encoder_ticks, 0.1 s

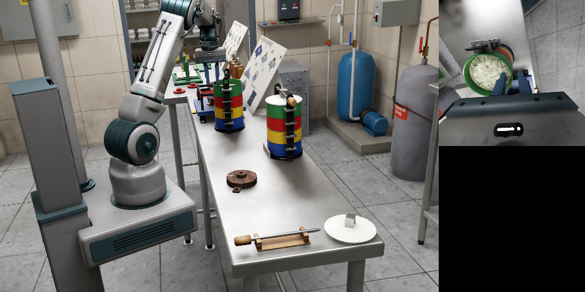R joints -20 33 32 79 -18 74 -6, 489 368 189, 1 -1 -100, -86 51 -1, 24. Torso joints 524. Base. Camera -201 -1028 568, 41 83 -38, 88 -47 -7
1819,2421,2416,2943,1840,2886,1985,24,524,0,0,2048

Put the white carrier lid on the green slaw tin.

1823,2401,2420,2908,1852,2937,1972,24,524,0,0,2048
